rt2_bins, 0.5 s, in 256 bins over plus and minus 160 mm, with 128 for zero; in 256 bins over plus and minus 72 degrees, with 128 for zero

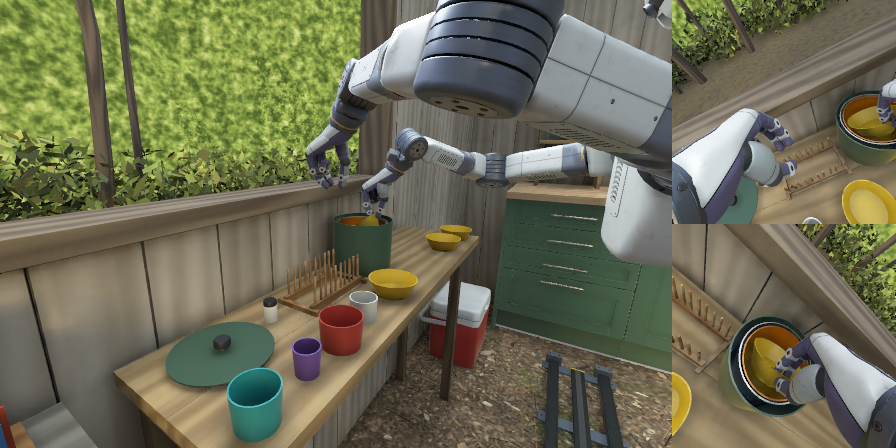R 650 -38 168, -6 -1 -100, 99 9 -6, 0, tips 15 40 123, 24 52 125, 7 53 125, -10 43 56, -22 42 51. L 637 193 284, 0 -26 -97, -100 0 0, 20, tips 15 -29 124, 24 -64 125, 6 -64 125, -10 -40 66, -21 -39 60. Base. Camera 226 785 362, 55 -80 -24, -82 -57 0

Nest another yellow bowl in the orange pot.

0 126 127 101 126 155 128 255 126 120 132 129 133 130 128 134 131 128 128 128 128 128 128 128 128 128 128 128 128 202 128 128 128 128 128 128 128 128 128 128 128 128 128 128 128 128 128 128
